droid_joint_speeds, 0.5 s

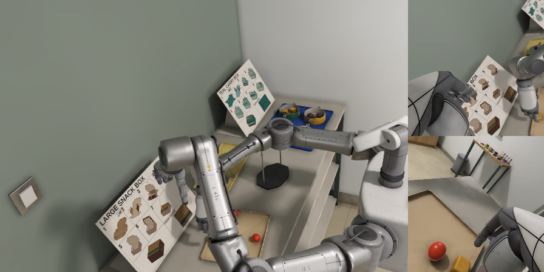R joints 97 16 -77 64 125 -63 -50, 636 183 872, 0 -1 -100, -33 94 0, 31, tips 13 18 134, 16 84 135, 7 47 80, -11 43 71. L joints 95 76 -37 90 102 -99 15, 603 352 1250, 0 -1 -100, -87 50 0, 104, tips 9 10 133, 25 -112 135, 7 -113 135, -11 -113 131. Torso joints 559. Base. Camera 36 987 1995, 47 -68 -56, -87 -47 -15

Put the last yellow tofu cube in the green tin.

[0.00, -0.02, 0.01, -0.02, 0.00, -0.01, -0.01, 0.70, 0.000, 0.000, 0.000, 0.000, 0.000, 0.000, 0.000, 0.000, 0.000, 0.000, 0.000, 0.000, 0.00, 0.00, 0.00, 0.00, 0.00, 0.00, 0.00, 0.00, 0.000, 0.000, 0.000, 0.000, 0.000, 0.000, 0.000, 0.000, 0.000, 0.000, 0.000, 0.000, 0.000, 0.000, 0.000, 0.000]
